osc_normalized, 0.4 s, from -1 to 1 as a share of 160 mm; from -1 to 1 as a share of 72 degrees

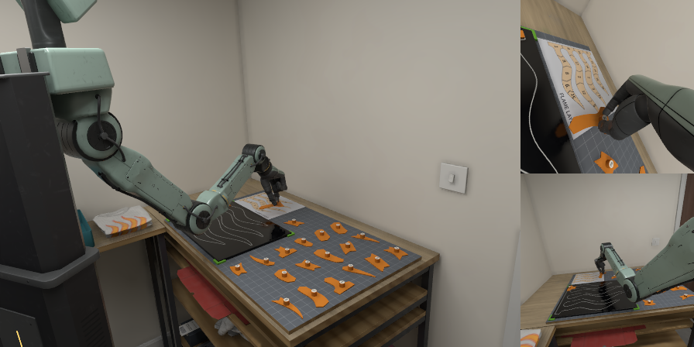R 773 -179 83, 2 -18 -98, 100 -1 3, 3, tips 20 40 148, 21 70 150, 8 53 82, -13 49 73. Base. Camera -531 -688 628, 88 38 -29, 38 -92 -7

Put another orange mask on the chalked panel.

[-0.043, 0.638, -0.002, -0.001, -0.001, 0.517, 1.00, 0.000, 0.000, 0.000, 0.000, 0.000, 0.000, 0.000, 0.000, -0.007, 0.000, 0.000, 0.000, 0.000, 0.000, 0.000]
